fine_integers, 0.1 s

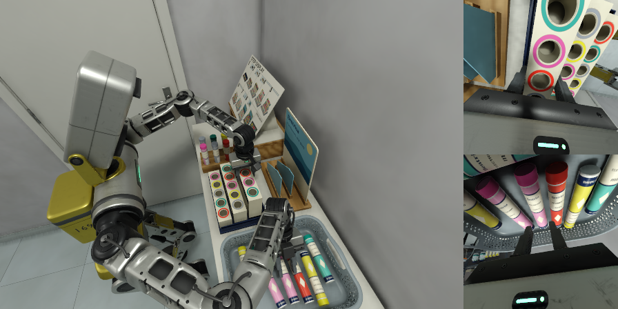R 440 -382 86, -9 -53 -85, 99 -16 0, 34. L 470 -30 137, 0 -1 -100, -99 16 0, 51. Base. Camera 257 -520 791, 23 67 -70, 92 -39 -8
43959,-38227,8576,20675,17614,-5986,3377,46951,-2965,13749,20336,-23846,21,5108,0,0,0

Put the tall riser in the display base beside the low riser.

43956,-38220,8605,20674,17614,-5985,3377,46852,-2944,12334,20329,-23858,45,4122,-1,0,0
